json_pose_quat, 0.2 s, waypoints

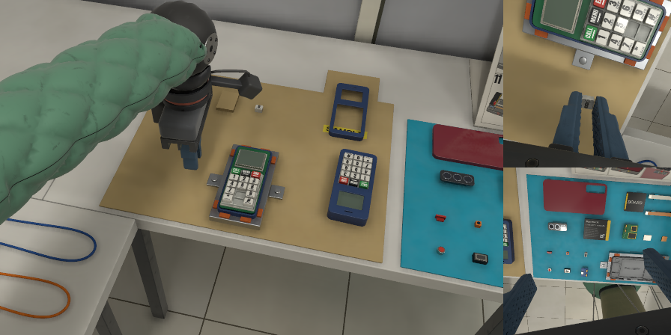R 593 81 1110, 0 0 -100, 0 -100 0, 110. L 610 582 872, 0 0 -100, -98 22 0, 13. Base. Camera 98 547 1458, 64 -7 -77, -8 -100 2
{"right": {"position": [0.593, 0.081, 1.110], "rotation": [0.001, 1.000, 0.000, -0.001], "gripper": 0.110}, "left": {"position": [0.610, 0.582, 0.872], "rotation": [0.002, 0.624, -0.782, 0.001], "gripper": 0.013}, "base": [0.000, 0.000, 0.000]}

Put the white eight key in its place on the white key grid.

{"right": {"position": [0.593, 0.082, 1.110], "rotation": [0.001, 1.000, 0.000, 0.000]}, "left": {"position": [0.598, 0.566, 0.872], "rotation": [0.002, 0.446, -0.895, 0.001], "gripper": 0.011}}
